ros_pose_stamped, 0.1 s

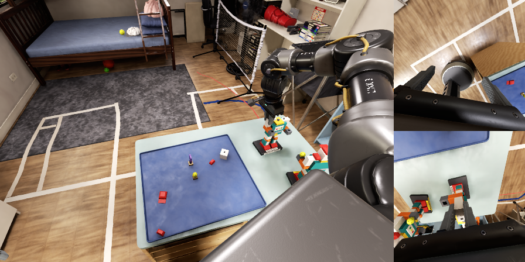R 446 -662 215, -6 -20 -98, 96 -27 0, 19. L 399 320 299, 0 -1 -100, 48 -88 1, 110. Base. Camera 118 -45 779, 58 -39 -72, -56 -83 0
right_pose: {position: {x: 0.4465, y: -0.6619, z: 0.2145}, orientation: {x: 0.791, y: 0.603, z: -0.083, w: 0.063}}
right_gripper: {position: 0.0189}
left_pose: {position: {x: 0.3994, y: 0.3200, z: 0.2990}, orientation: {x: 0.969, y: 0.245, z: -0.001, w: 0.003}}
left_gripper: {position: 0.1100}
base: {forward: 0.0000, left: 0.0000, turn_left: 0.000}

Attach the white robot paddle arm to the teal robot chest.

right_pose: {position: {x: 0.4458, y: -0.6634, z: 0.2083}, orientation: {x: 0.791, y: 0.603, z: -0.082, w: 0.064}}
right_gripper: {position: 0.0000}
left_pose: {position: {x: 0.3991, y: 0.3201, z: 0.2992}, orientation: {x: 0.969, y: 0.245, z: -0.001, w: 0.003}}
